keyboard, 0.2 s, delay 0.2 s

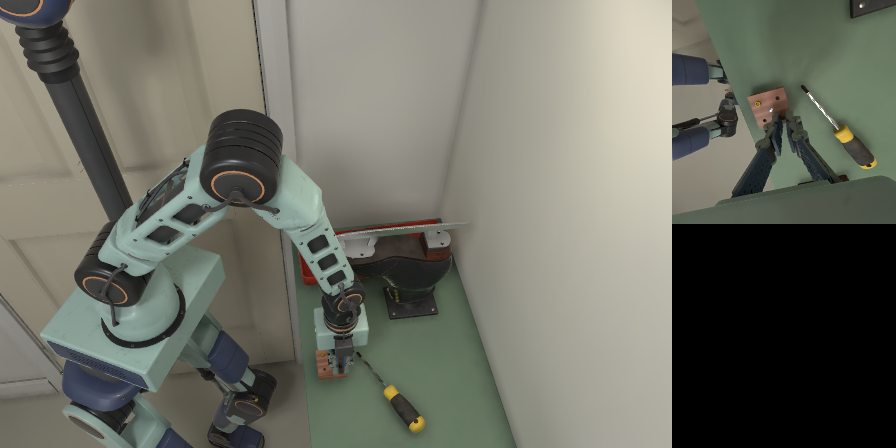R 10 1067 526, 0 100 -1, 99 0 13, 8. Base. Camera 1891, 0 76 65, 100 0 0

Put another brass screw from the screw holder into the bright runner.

> r15 w1 x3
